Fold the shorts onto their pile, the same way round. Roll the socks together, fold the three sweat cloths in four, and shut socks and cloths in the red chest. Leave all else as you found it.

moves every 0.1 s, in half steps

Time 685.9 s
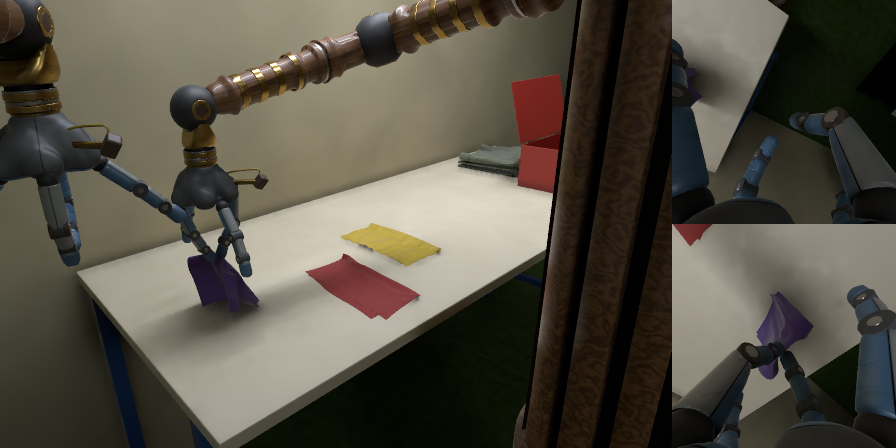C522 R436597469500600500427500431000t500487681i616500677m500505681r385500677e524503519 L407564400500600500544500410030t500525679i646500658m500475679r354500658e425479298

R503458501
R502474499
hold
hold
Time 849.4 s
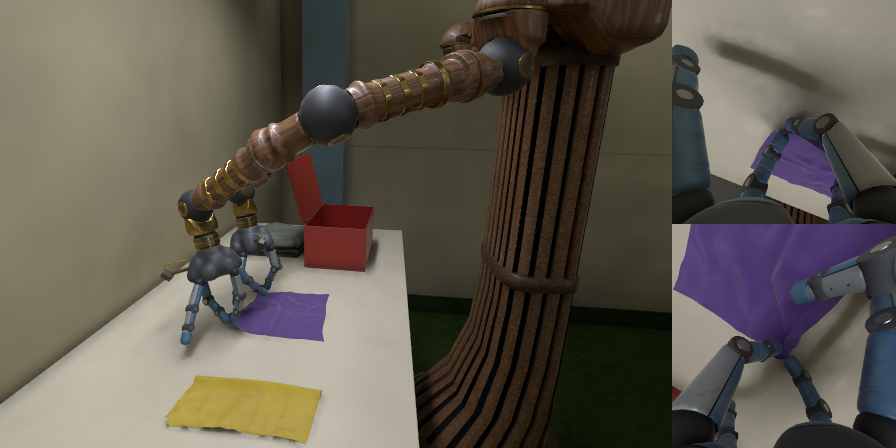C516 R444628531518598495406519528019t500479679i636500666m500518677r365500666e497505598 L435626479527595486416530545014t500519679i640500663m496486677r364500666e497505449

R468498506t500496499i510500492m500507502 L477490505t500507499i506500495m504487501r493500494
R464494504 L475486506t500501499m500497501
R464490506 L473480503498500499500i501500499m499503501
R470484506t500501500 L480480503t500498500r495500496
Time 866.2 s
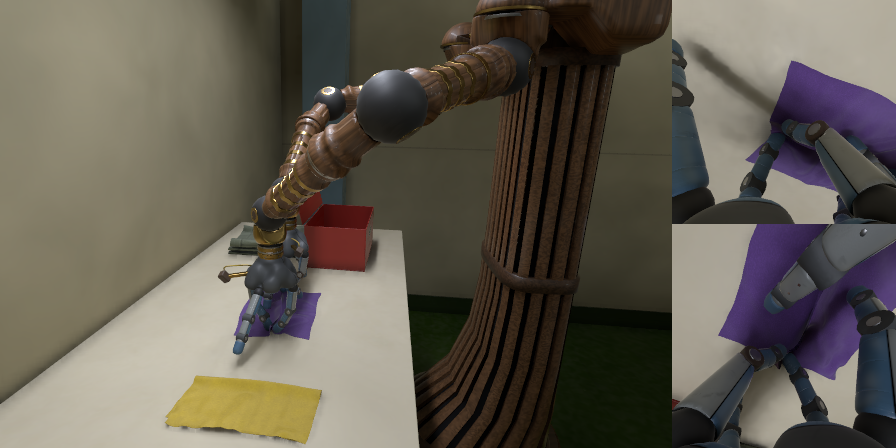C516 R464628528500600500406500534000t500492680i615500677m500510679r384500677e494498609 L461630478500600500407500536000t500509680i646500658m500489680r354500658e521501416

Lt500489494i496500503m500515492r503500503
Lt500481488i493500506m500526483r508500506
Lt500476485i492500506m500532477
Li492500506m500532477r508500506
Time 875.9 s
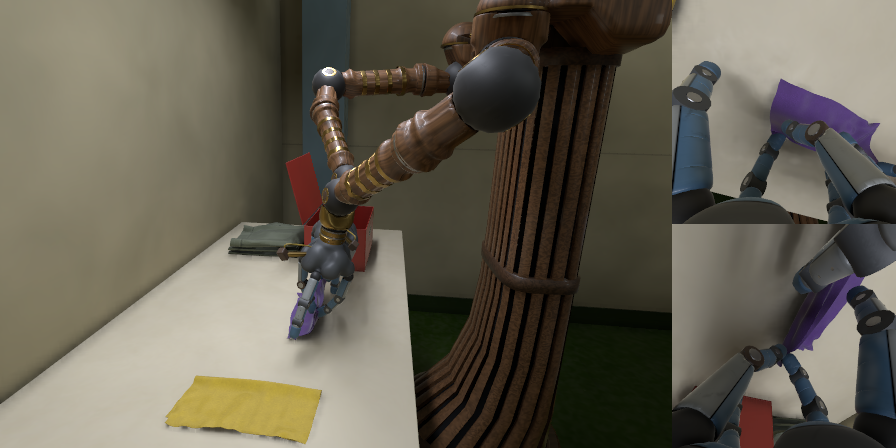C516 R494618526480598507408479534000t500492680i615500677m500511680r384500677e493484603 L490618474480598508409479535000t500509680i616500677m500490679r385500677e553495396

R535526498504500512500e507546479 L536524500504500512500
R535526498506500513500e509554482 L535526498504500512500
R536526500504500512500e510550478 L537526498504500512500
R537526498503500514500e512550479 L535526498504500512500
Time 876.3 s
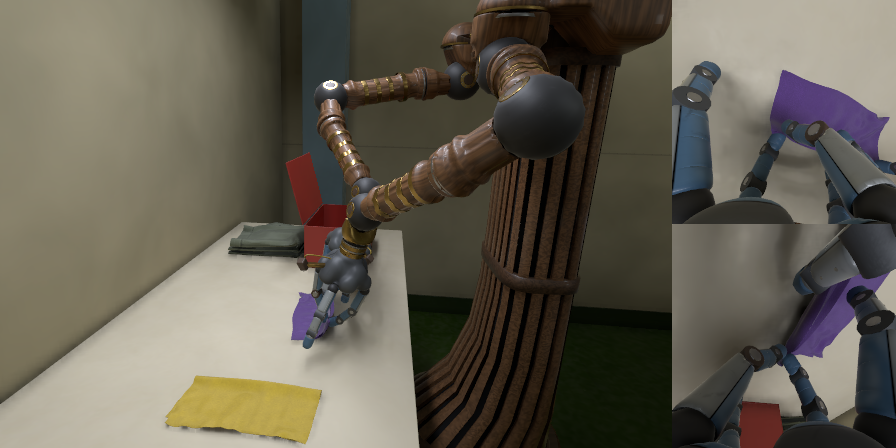C516 R501624525472595511411470533000t500492680i615500677m499511680r384500677e495494599 L497624474472595511411470534000t500509680i616500677m500490679r385500677e567503393

R535526498503500514500e515560482 L534526500506500513500
R534524500504500512500e517564489 L534524500504500512500
R521514501504498508500e511542493 L523512502
R508504501 L508502501501498503500
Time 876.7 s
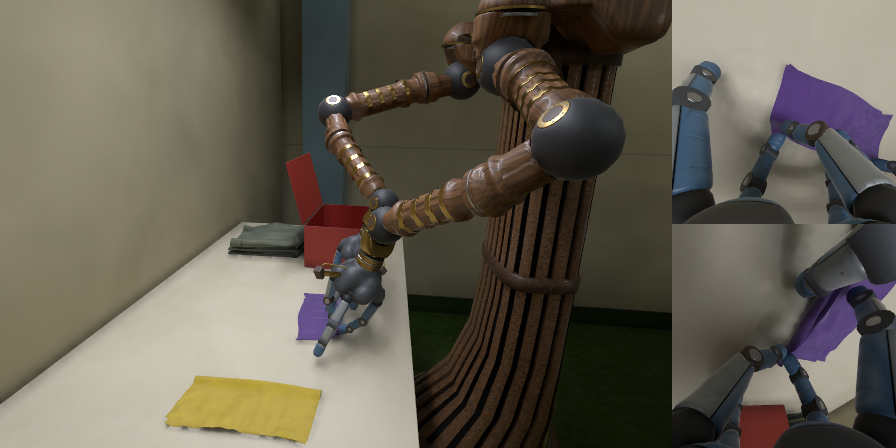C516 R506628525465593513413463531000t500492680i615500677m499511680r384500677e497506597 L502628474465593513413463533000t500509680i616500677m500490679r385500677e580510392

hold
L500498500500500500500
L502498501
hold
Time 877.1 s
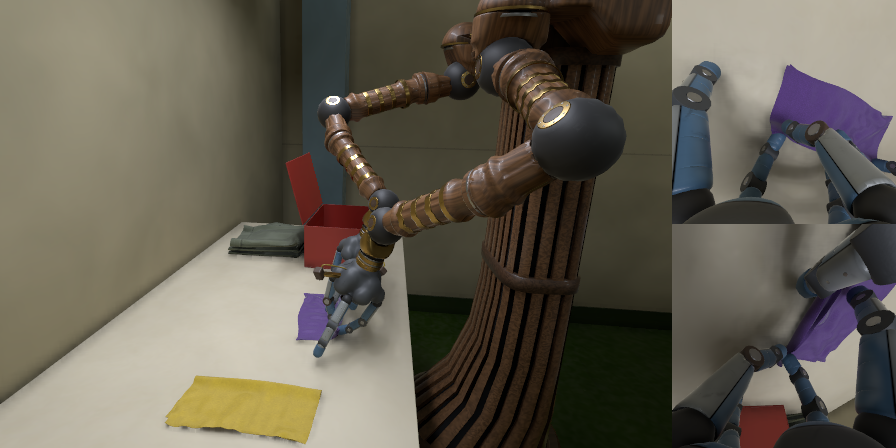C516 R506628525465593513413463531000t500492680i615500677m499511680r384500677e497506596 L502628473465593514413463533000t500509680i616500677m500490679r385500677e580510392

L503498503
hold
hold
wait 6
R506494502t500520487i504500498m501471480r496500498 L506494500t500481487i503500498m500527481r496500498
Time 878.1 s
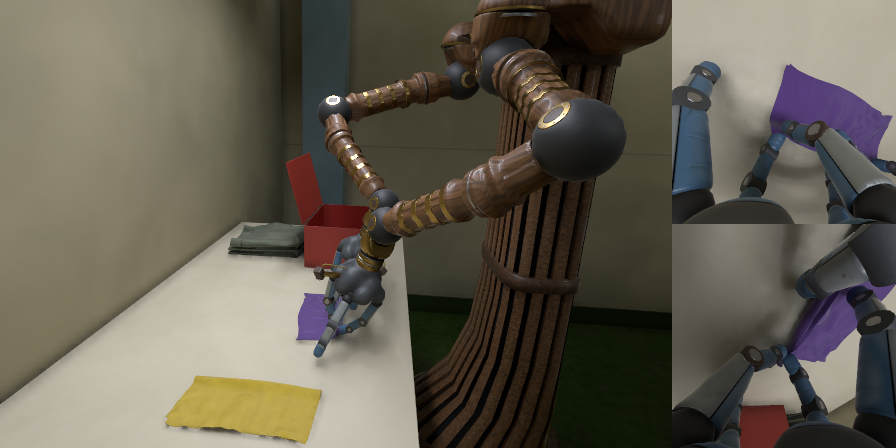C516 R506628525465593513413463531000t500492680i615500677m499511680r384500677e497506596 L502628474465593514413463533000t500509680i616500677m500490679r385500677e580510392

R510490502t500503494i516500492m501489490r484500491 L510490502t500496494i515500492m500510491r484500491
R513488500t500486500i522500487m501508497r483500491 L513488500t500511498i517500490m500491498r483500491
R517488500t500484500i521500487m501514499r479500487 L515488499t500514500i522500486m500485500r474500482
R522484499t500482501i516500488m500518502r483500488 L522484499t500517501i519500486m500482502r482500487
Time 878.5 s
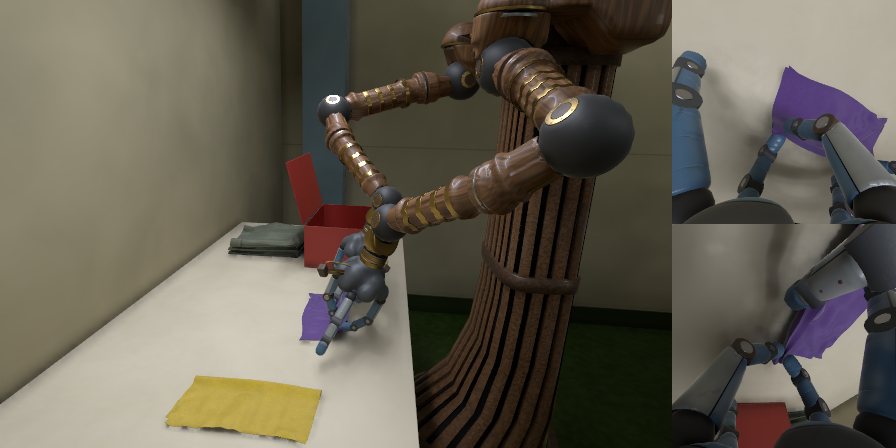C516 R508626525465593513413463531012t500482679i635500667m500514676r367500668e497505596 L504626473465593514413463533011t500517677i632500668m500486676r367500668e583509391

R523482500t500492500i511500491m500511503 L525480501t500509501m500488502r487500490
R516488502t500498500r493500494e501494492 L517486500t500503500m500496501
Re501496492
Rm500499500r498500498
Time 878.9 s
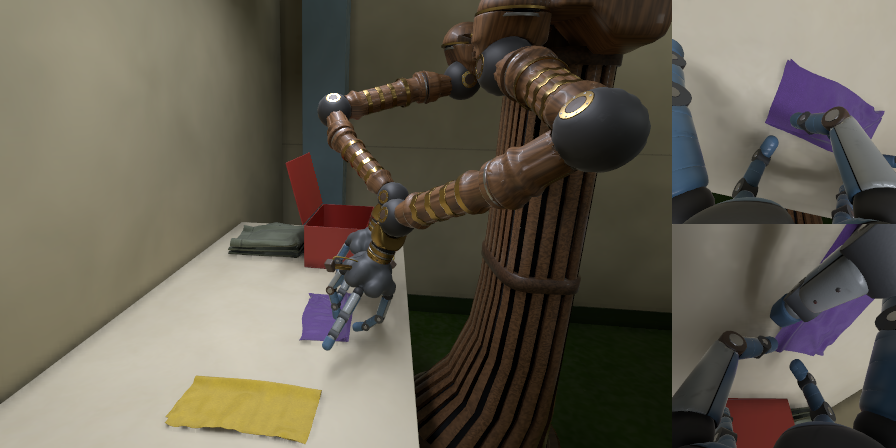C516 R512623524465593513413462531031t500475679i645500658m500526679r355500659e497504595 L507623473465593514413463533031t500525679i645500658m500475679r354500657e586507391

R501500503
hold
Rr498500498
R506488502r497500497 L504488499e494486498
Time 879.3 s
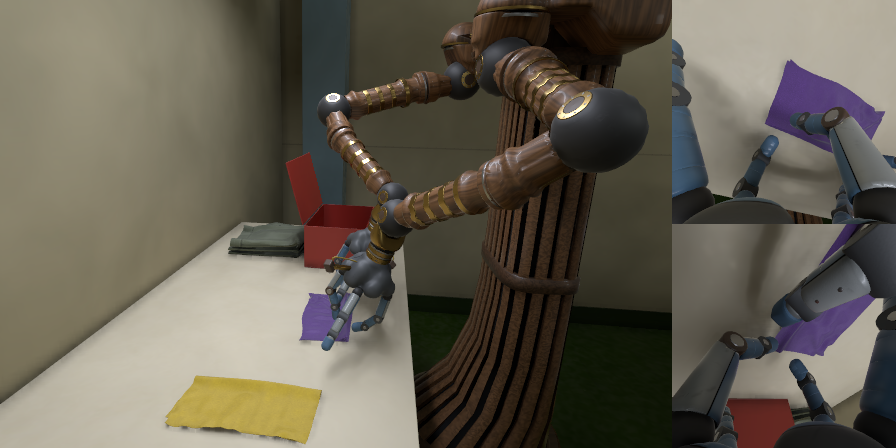C516 R511623524465593513413463531030t500475679i646500658m500525679r357500660e497504595 L507623473465593514413463533031t500525679i646500657m500475679r354500658e586507391

R508470503 L506470496e496468492
R508456503 L506456494e502458490
R509452505 L509454493e503456491
R505452504499502497500 L504454482499500497500e491442490
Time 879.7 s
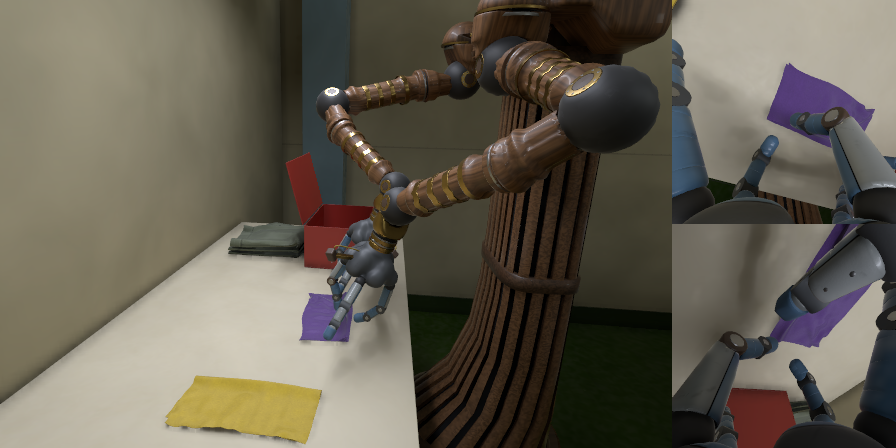C516 R513615525465593513413463531030t500475679i646500658m500525679r357500660e496499597 L508615471465593513413463533031t500525679i646500657m500475679r354500658e587499389

R495454502496502492500 L494454464496500492500e470416489
R487454500496500488500 L486452450496500488500
R487454500496500488500 L485452448494500487500
R489454500496500488500e491468531 L487452448494502487500
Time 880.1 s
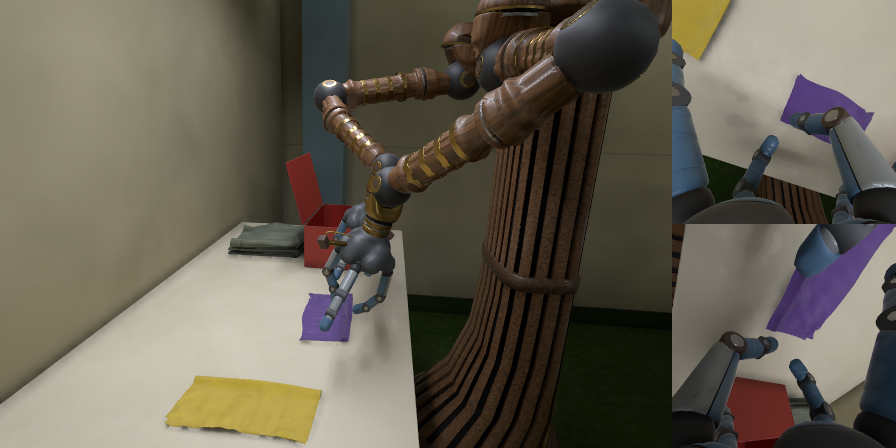C516 R511605525472595510410470533030t500475679i646500658m500525679r357500660e494493604 L506605461472595510411470534030t500525679i646500657m500475679r354500658e580479387

R491454501497500486500 L487452448496500488500
R489452500497500486500 L487452447497500486500
R489452500494500487500 L487452448495500485500
R488464498495494490500 L480460455495498490500e480444514
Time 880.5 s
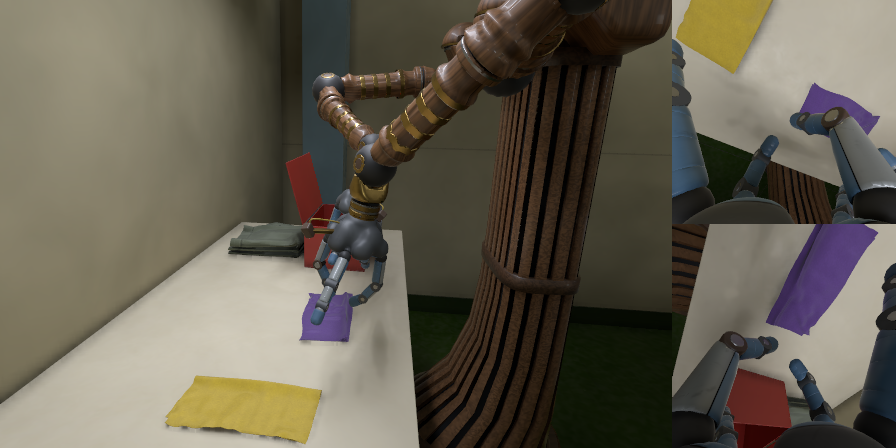C516 R509595524482598507408481533030t500475679i646500658m500525679r357500660e492487612 L503595449482598507408480535030t500525679i646500657m500475679r354500658e572456391

R487484495499480491500 L475476463496496492500e492482504
R489496490501470492500 L472486466498494493500e481494506
R489498490500468494500 L467490467498492493500e479500505
R488498491500468494500 L466490471498492493500e490518498
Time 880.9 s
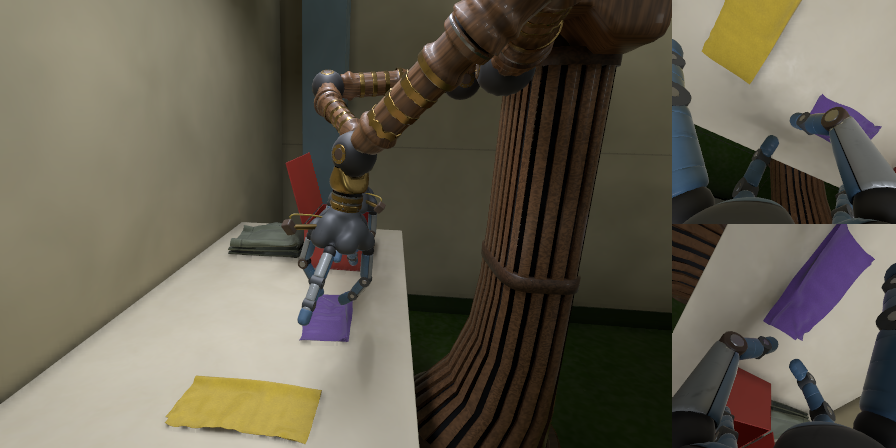C516 R506593522487599504402487514030t500475679i646500658m500525679r357500660e492485614 L497591441487599505406486531030t500525679i646500657m500475679r354500658e570453392

R488498491500468494500 L468488471498492495500e492524497
R490498492500468494500 L470488470496492494500e483512500
R491498490500470494500 L470488472496492494500
R489500490500470494500 L468488471498492495500
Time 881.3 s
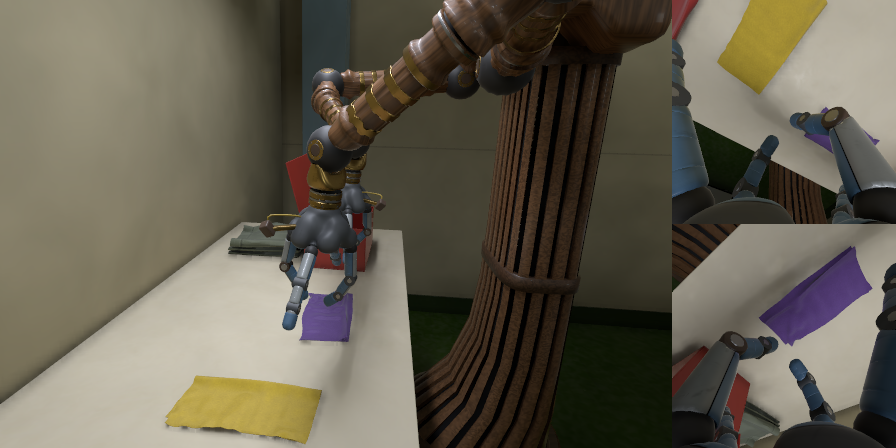C516 R503593519492600502401492490030t500475679i646500658m500525679r357500660e492484614 L489589434492600503404492525030t500525679i646500657m500475679r354500658e567455392

R489500490500468494500e500502494 L467488469498494493500
R491498490500468494500e500500494 L468488470498492493500
R488498491500468494500e500500494 L468488470498492495500
R488498491500468494500e500500494 L468488470498492495500
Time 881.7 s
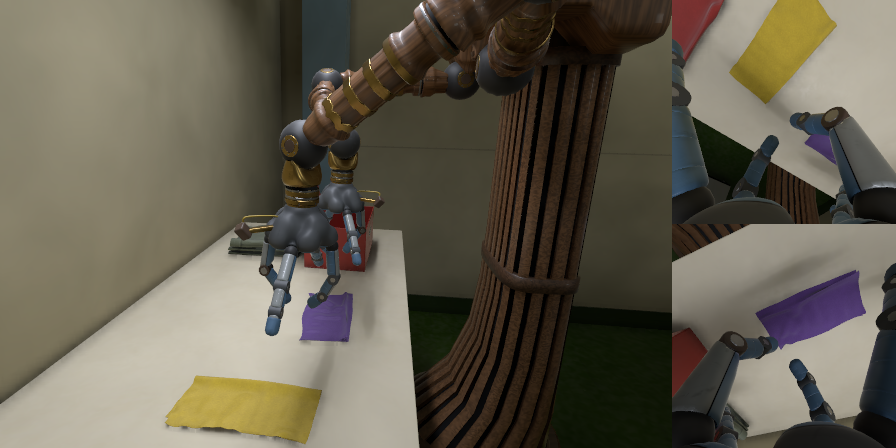C516 R500593517497600500406497465030t500475679i646500658m500525679r357500660e492484613 L482587427497600502402497520030t500525679i646500657m500475679r354500658e563455393

R491498490500470494500e501506492 L468488471498492495500
R493498491499476496500e501504492 L476490479497494497500
Re501504492
hold
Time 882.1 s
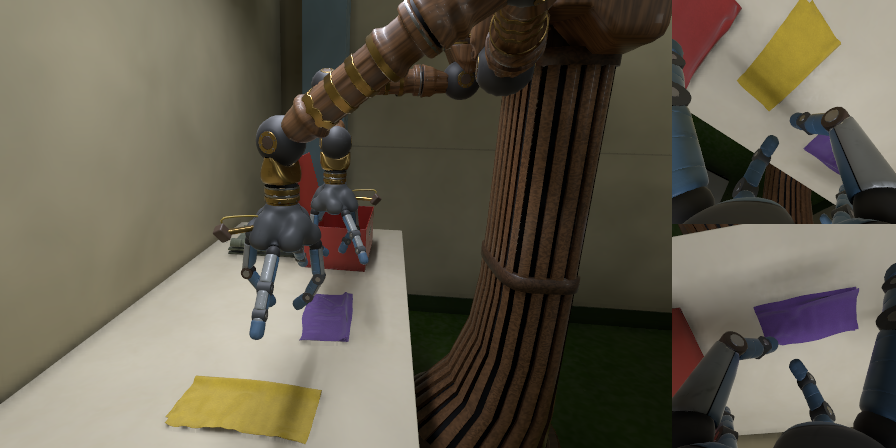C516 R498593515500600500414500450030t500475679i646500658m500525679r357500660e492484612 L476586422500600500401500515030t500525679i646500657m500475679r354500658e559456394

L504496501
hold
R501504498500492500500t500495500m500506500 L502498501
R500518489500478500500t500489500m500511500
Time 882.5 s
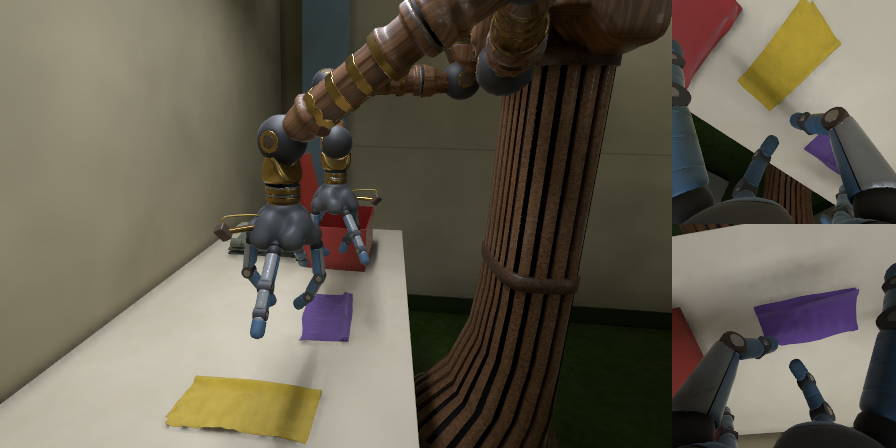C516 R498594515500600500415500448031t500474679i646500658m500525679r357500660e492484611 L477585422500600500401500515030t500525679i646500657m500475679r354500658e559455394

R497528484500470500500
R498530482500468500500
R498528482499466502500e505516470
R498526482499466502500e505512470
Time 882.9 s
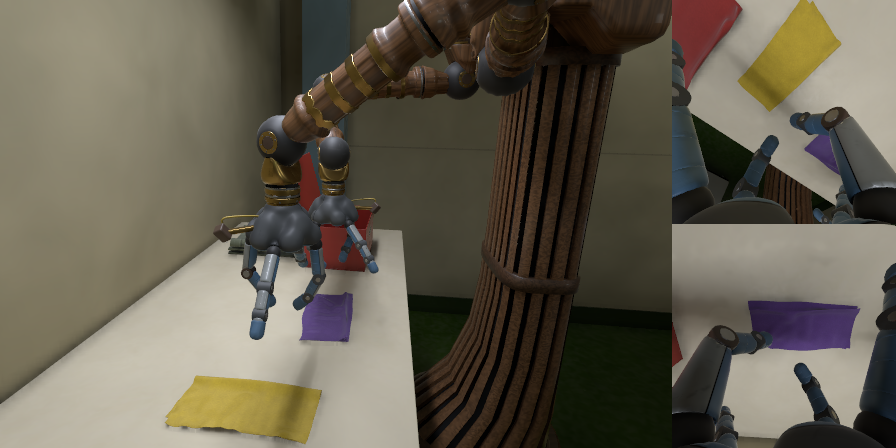C516 R497600510500600501430501428051t500464679i646500658m500535679r357500660e493489606 L476586422500600500401500515030t500525679i646500657m500475679r354500658e559455394

R497526484499466502500e505518474
R498528482498466499500e506524477
R498528482498468499500e507522475
R497528484499468502500e508522473
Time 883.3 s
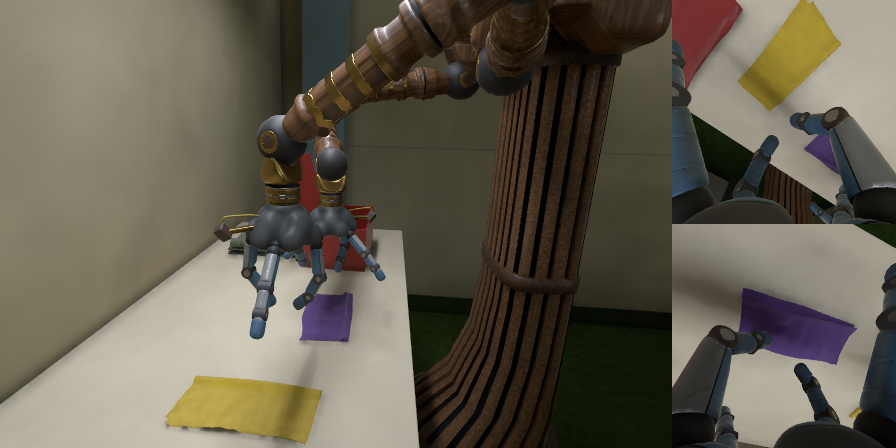C516 R496607506501600500451500413052t500464679i646500658m500536679r357500660e494492601 L476586422500600500401500515030t500525679i646500657m500475679r354500658e559455394

R498528482499466502500e508522471
R498528482499466502500e508520471
R497532484499470502500e509524474
R500542489500476500500e511532474
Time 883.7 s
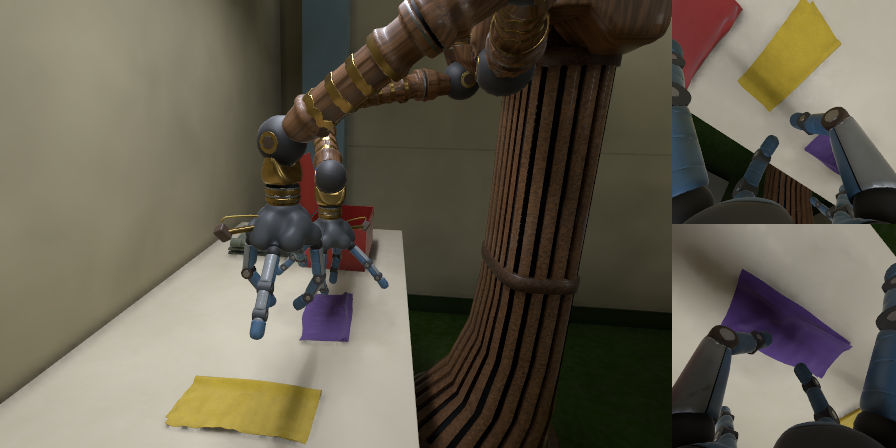C516 R495614502500600500475500403052t500464679i646500658m500536679r357500660e496497595 L476586422500600500401500515030t500525679i646500657m500475679r354500658e559456394

R502550490500478500500e514538473
R502552490497478501500e513536475
R502544494497484501500
R503528499499492502500
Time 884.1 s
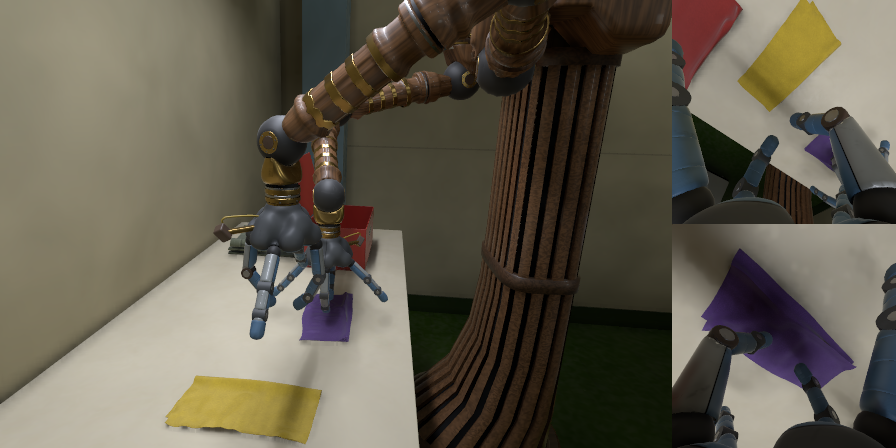C516 R495625500500600500491500400052t500464679i646500658m500536679r357500660e498504591 L476586422500600500401500515030t500525679i646500657m500475679r354500658e559456394

R504518501
R501516503
R501516503
R502516501
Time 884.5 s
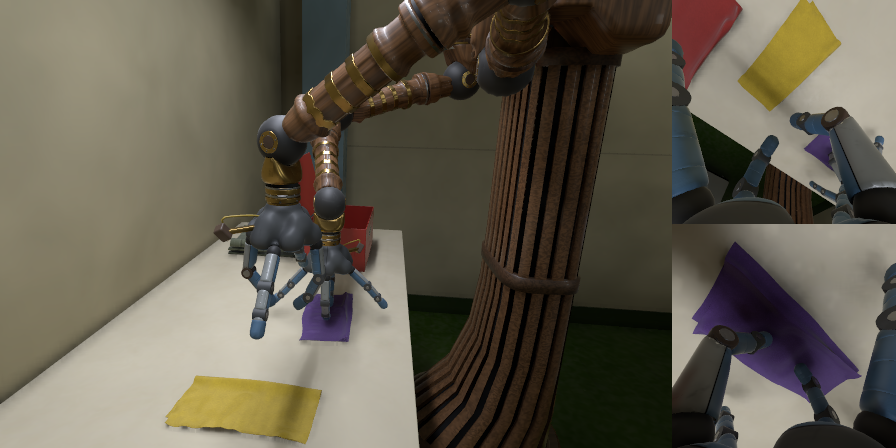C516 R495629499500600500492500400052t500464679i646500658m500536679r357500660e499507590 L476586422500600500401500515030t500525679i646500657m500475679r354500658e559455394

R502512501
hold
R503502503
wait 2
Rt500505500m500496500r497500497
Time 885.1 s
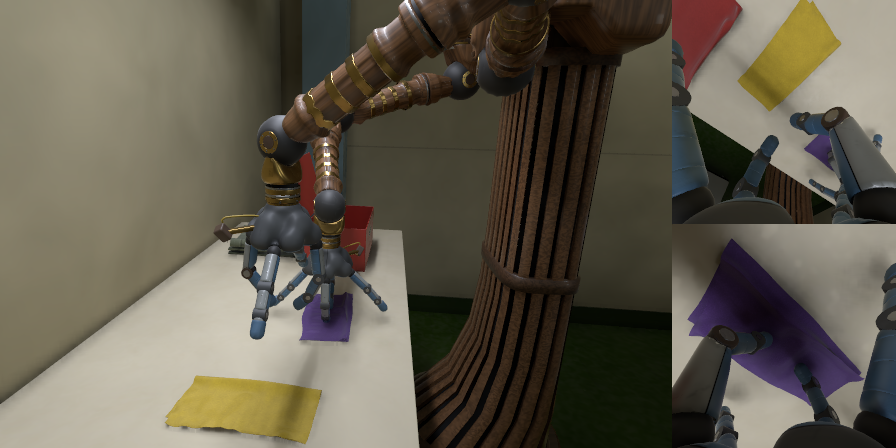C516 R495631499500600500491500400051t500465679i646500658m500535678r357500660e500508590 L476586422500600500401500515030t500525679i646500657m500475679r354500658e559456394

hold
Rt500505500
Rt500504500m500496500r497500497
Rt500504501
